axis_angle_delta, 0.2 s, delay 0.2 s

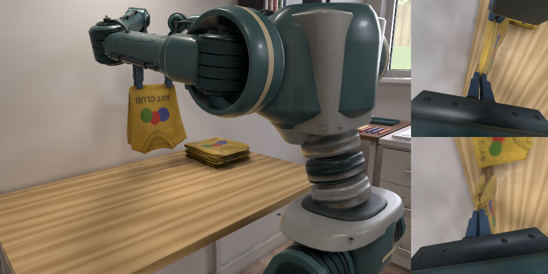R 621 -56 1106, 24 9 -97, -97 -1 -24, 3. L 621 64 1110, 25 -8 -96, -97 -1 -25, 5. Base. Camera -342 607 1186, 74 -64 -23, -66 -75 -2

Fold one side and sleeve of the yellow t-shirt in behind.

right position: 0.0 0.0 0.0; gripper: 0.4
left position: 0.0 0.0 0.0; gripper: 0.5
base: 0.0 0.0 0.0
